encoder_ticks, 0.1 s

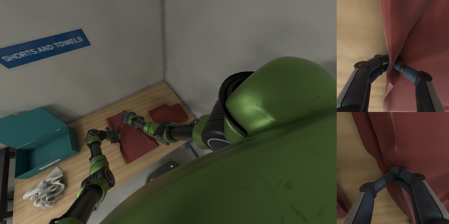R joints -25 26 46 -30 -88 -59, 547 -55 19, 1 10 -99, 2 99 10, 0, tips 0 2 142, 12 0 145, -12 0 145. L joints 2 19 54 43 -81 75, 555 156 18, 0 -5 -100, -6 -100 5, 0, tips 0 7 141, 12 -9 144, -12 -10 145. Torso joints 770. Base. Head -35 60. Camera 89 -37 959, 41 -29 -87, -57 -82 0
1768,2341,2574,1702,1044,1380,0,0,2,142,12,0,145,-12,0,145,2070,2268,2666,2540,1121,2902,0,0,7,141,12,-9,144,-12,-10,145,770,0,0,2048,1651,2730

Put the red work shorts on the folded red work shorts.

1769,2340,2578,1702,1042,1378,0,0,19,130,12,-16,136,-12,-16,136,2069,2270,2662,2541,1123,2902,0,0,-11,130,12,8,137,-12,9,136,770,0,0,2048,1652,2730
